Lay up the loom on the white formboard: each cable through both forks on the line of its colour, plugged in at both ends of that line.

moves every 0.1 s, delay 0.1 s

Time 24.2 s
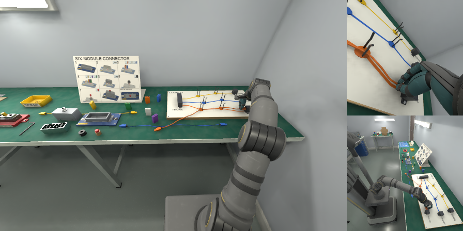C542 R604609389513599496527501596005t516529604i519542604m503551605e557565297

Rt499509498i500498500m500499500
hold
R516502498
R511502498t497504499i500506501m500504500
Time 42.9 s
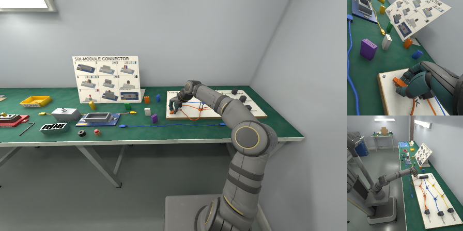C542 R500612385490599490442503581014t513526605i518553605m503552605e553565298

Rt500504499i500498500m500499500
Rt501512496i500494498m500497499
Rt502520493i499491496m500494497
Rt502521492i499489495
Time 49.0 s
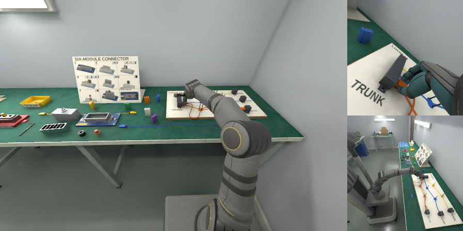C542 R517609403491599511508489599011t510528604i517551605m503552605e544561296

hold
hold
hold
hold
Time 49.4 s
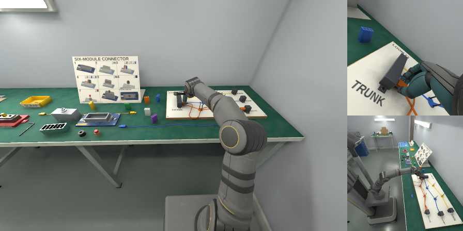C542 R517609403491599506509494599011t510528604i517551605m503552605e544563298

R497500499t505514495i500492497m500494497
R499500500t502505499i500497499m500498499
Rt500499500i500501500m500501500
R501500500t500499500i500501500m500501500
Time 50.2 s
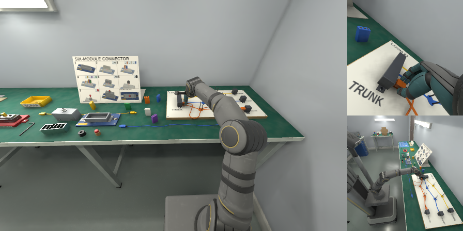C542 R520609403489599506514496599017t510525604i518554605m503555605e544563298

R518500501497514504500t501497500
R511499501t502498500i500501500
Rt502499500
Rt502500500
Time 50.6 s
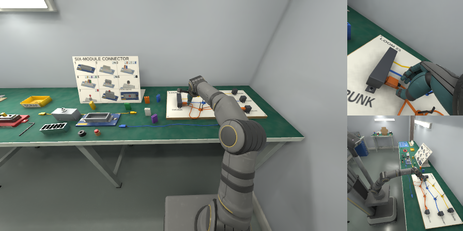C542 R524609403485599505528500596023t511521604i518556605m503558605e544563299

Ri500501500
Rt501500500
Rt501503500i500499500m501497500
R500500500t501505500i500497500m501495500
Rm500495500
R499501500t500504500i500497500m500495500
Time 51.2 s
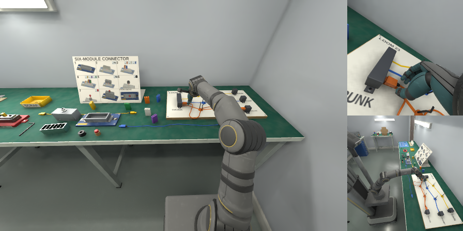C542 R525609403486599504528500596021t513523604i518556605m503556605e544563299

R498501500t500503500i500497500m500495500
R498501500t500503500i500497500m500495500
R497501500t500504500i500497500m500495500
R497500500t500504500i500496500m500495500
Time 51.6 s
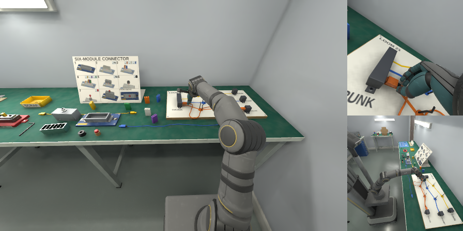C542 R524610403486599504528500596010t513528604i518552605m504549605e544563299

R496500500t500499500m500494499
R494500500i500496500m500494499
R491500500i500496500m500493499
R489500500i500496500m500494499
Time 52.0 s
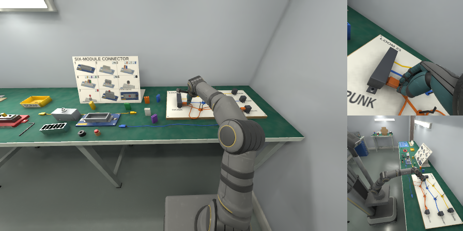C542 R523610403486599504528500596007t511527605i518548605m503545606e543564299

R487499499i500496500m500494499
R486499497t504508499i500497499m501496498
R485499496t506519495i499490496m501493496
R485500498t508528489i499484492m501489493
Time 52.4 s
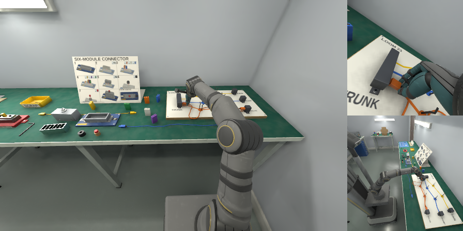C542 R521610403486599504528500596005t507527604i518546606m503542607e542564299

R485500500t509528488i499482491m501487493
R486500502
R486499503
R487499503i501481491m500486492
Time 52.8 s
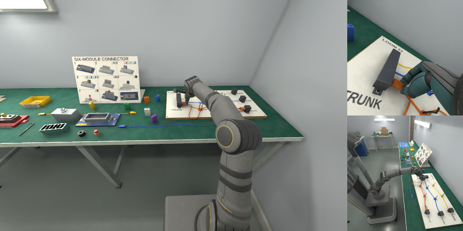C542 R520610403486599504529500596002t503531603i515546605m505544607e541564299

hold
hold
hold
hold
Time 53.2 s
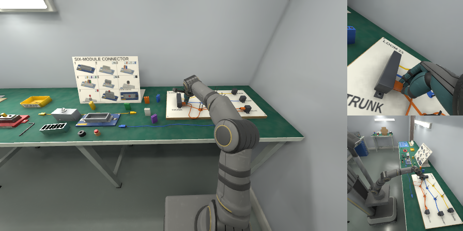C542 R519609404486599505529500596001t501532602i517545605m502545607e541564300

R495501500t513521492i499486494m502489494
R498501500t512504499i500502499m500505498
R502500500t509483502i502521501m500521499
R505496500t508475502i502526500m500528499
R504478501t510472502i501523500m502520499
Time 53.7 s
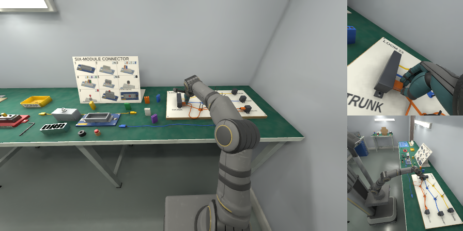C542 R520609404486599504528500596018t504526603i517556606m502557606e541564300

R504457500t508482500m502511499
R503439500t504494500i500504500
R501434500t501500500
R501449500t500502500
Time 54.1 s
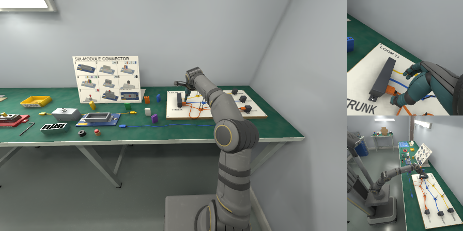C542 R521598404486599505528500596057t513504604i517573606m504573606e541565301

hold
Rt500501500
hold
hold
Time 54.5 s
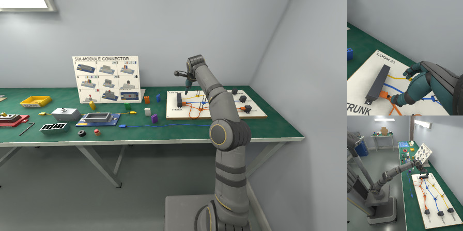C542 R521588404486599504528500596055t513505604i517573606m504573606e539567304

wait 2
R497499497500499499500
R491499491499497495500
R481497482499494490500
R473496470499492483500
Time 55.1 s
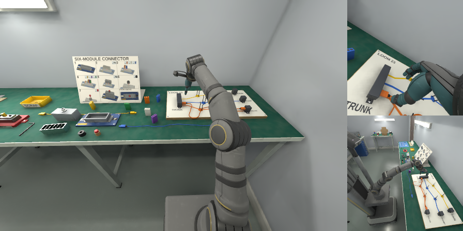C542 R519588403488599504527500596055t513505604i517573606m504573606e539567303

R469496457499490478500
R471495445499488473500e482471453
R480495435499488471500e483470442
R492496428498489471500e488472433
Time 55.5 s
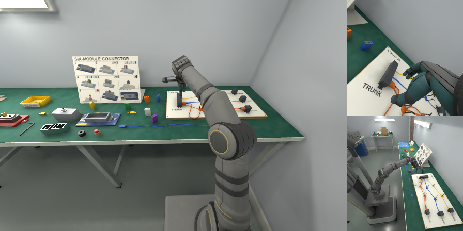C542 R511587391510599503516496599055t513506604i517573606m504573606e535560295

R507497424498491473500e497476428
R519501424497493477500
R528505427497494481500
R533510433496495485500e522493437
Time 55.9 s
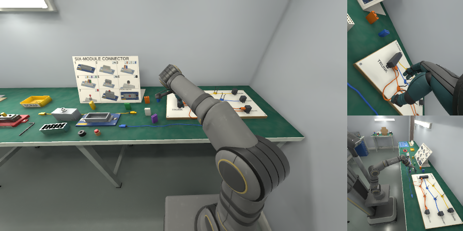C542 R513585369536593504505494600055t513506604i517573606m504573606e532552274

R533514442495496489500e525498446
R529516453495497493500e526501459
R523515466495498496500e522502471
R515511479
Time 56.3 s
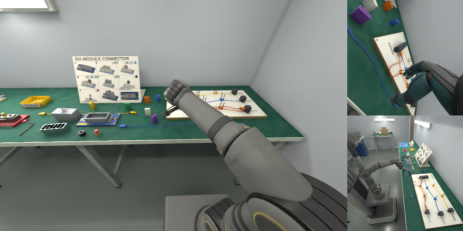C542 R522589351547588502500497600055t513506604i517573606m504573606e539551256

R508507489498499499500
R504503496
hold
R501500500
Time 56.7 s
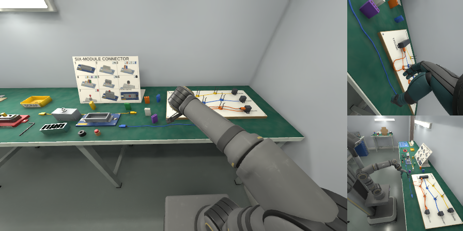C542 R525591347548588501499500600055t513506604i517573606m504573606e542551252

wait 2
B501497500
B505488500
B511475500
B517461500
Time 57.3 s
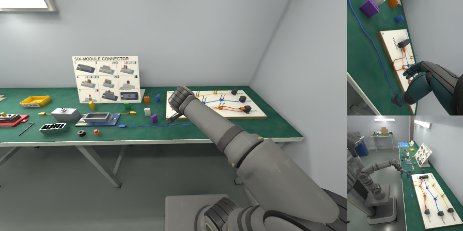C542 R525591347548588501499500600055t513506604i517573606m504573606e543551252

B521450500
B522445499
B522445499
B520452500
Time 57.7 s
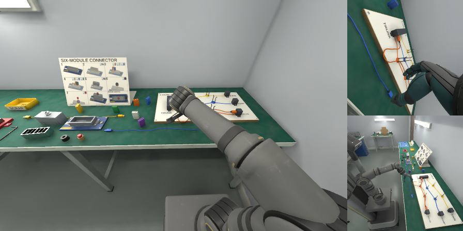C542 R525591347548588501499500600055t513506604i517573606m504573606e542551252

B516462500
B510477500
hold
hold
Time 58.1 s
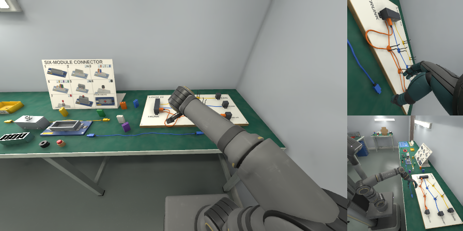C542 R524592347548588501499500600055t513506604i517573606m504573606e542551251

hold
hold
hold
R505513501500500505500t500505500i500498500m500495500
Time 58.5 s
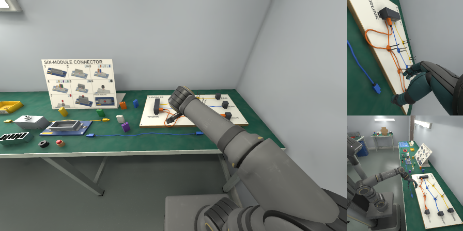C542 R525591347548588501499500600055t513506604i517573606m504573606e543551252

R509526500500500509500i500497500
R512537500500500513500t500505500m500495500
R513540500500500514500t500505500i500497500m500495500
R513538500500500515500i500497500m500495500
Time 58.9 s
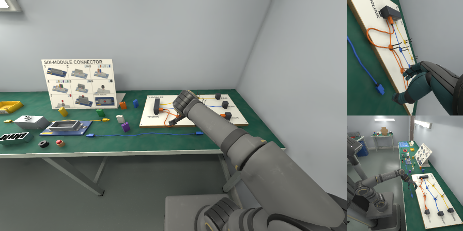C542 R526595347544590501499500600048t513509604i517571606m504569606e544552250

R512536500499500514500t500504500i500497500m500494500
R511532500499500514500t500504500i500496500m500494500
R509529500499501513500t500504500i500495500m500494500
R508525501500501512500t499504500i500494500m500494500
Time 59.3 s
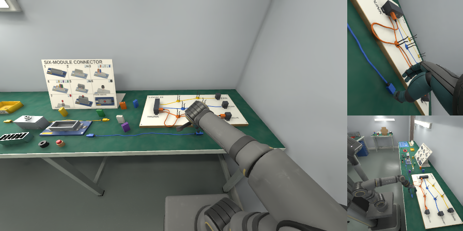C542 R529608347529596501499500600037t513515604i517567606m504562606e545552247

R507522501500501510500t499504500i500494500m500494500
R505517501500500508500t500504500i500493500m500494500
R503513500t500504500i500493500m500494500
R502508500t500504500i500493500m500494500
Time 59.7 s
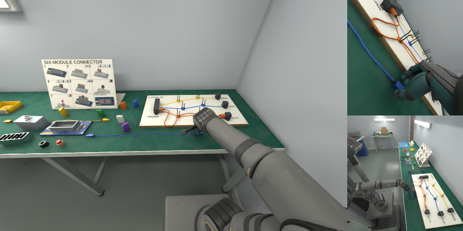C542 R531616347518598500499500600025t513519605i517560606m504554606e546553247

Rt500505500i500493499m500494499
Rt500505500i500493499m500494499
Rt500500499i501493500m500499500
Rt500499500
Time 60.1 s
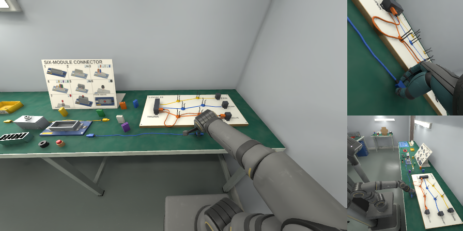C542 R531617347515599501499499600014t513523605i517552605m504548606e547553247

Ri500494500
Rt500506499i500497499m500497499
Rt501515496i499492496m500495497
Rt502522493i499489494m500493496
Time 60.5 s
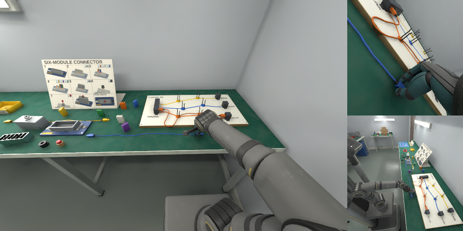C542 R531617347515599501499499600014t513522605i518548606m504548606e547553247

Ri499487494m500493496
Rt502521493m500493497
hold
R500498500
R500484500500500497500
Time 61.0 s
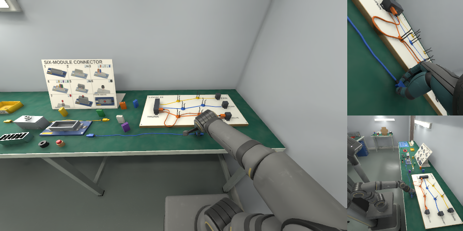C542 R531617347515599501499499600011t513524604i517548605m503547605e547553247

R500467500500500494500
R502451498500500486500t501514496i500491497m501495498
R505444495500500479500
R507445493500501473500
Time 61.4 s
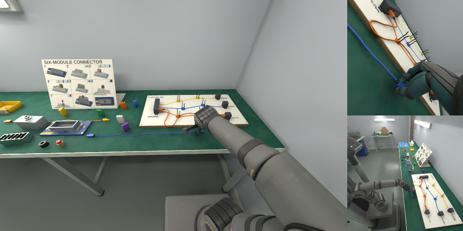C542 R531610347520598501499500600011t513524604i518548605m503547605e547553246

R510449491500501470500
R513449489500502469500t501517495i499490496m500493497
R518445486500503469500t501519494i499489495
R523439483500504470500t502521493i499487495m500492497e499500498
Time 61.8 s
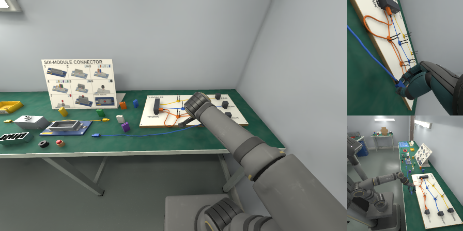C542 R535594344547588500499500600011t513524604i518548605m504548605e545553245

R526434481499504471500e501501497
R528430480499504476500i498488495m500492496
R527427481499503481500
R521424486500502487500
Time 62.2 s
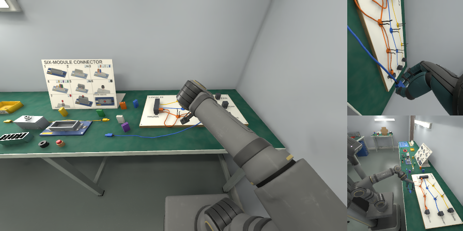C542 R542575339571571498503500600011t513524604i519547605m504547606e545553244

R509425494500501491500
R486439510500499494500
R464459526499497496500
R446483538499494497500
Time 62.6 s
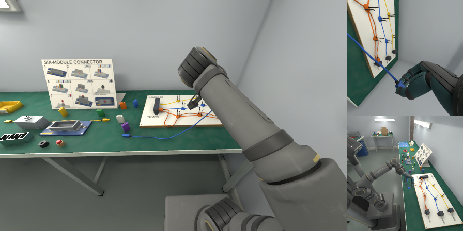C542 R547553336578562497504500600011t513524605i517547605m504547605e543552247

R437501544500493499500
R433514544500492501500
R432522543500491502500
R433529541500491503500
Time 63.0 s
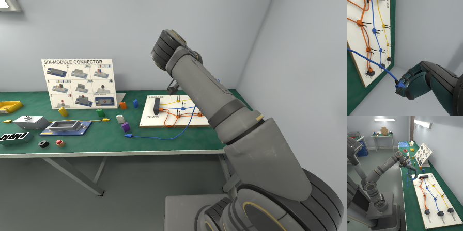C542 R530549347580561501498500600011t513524605i517547605m504547605e535551262

R433534539500491503500
R435539536500491503500
R436543533500491504500
R440548532500491504500
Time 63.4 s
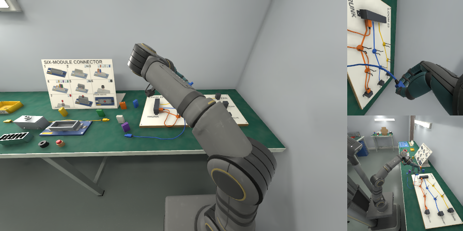C542 R510558359577563508490500599011t513524605i517547605m504547605e527553275

R444552532499490505500t502518494i500490496m500494497
R454557534499488505500t502516495i500491497m500495498
R467561537499487504500t502518494i499490496m500494497
R488563540499486504500t502520493i499488495m500493497
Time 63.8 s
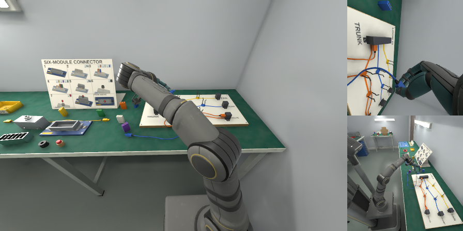C542 R493573369574566515480500598011t513524604i518547605m504547605e520558284

R511561543500486503500t502521492i499487494
R535550543500487502500
R553538541500487501500
R559523537500484501500
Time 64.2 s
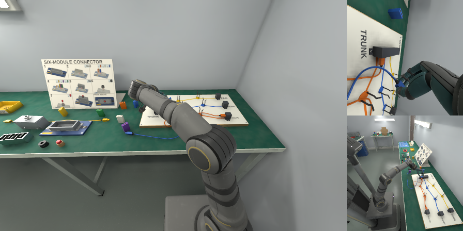C542 R491591382569568524467500594010t513524604i519547605m503547606e521559287

R558513534499478501500
R553506532499473501500
R550502531500471500500t502517495i498489496
R549500530501472500500t502519494i498488495
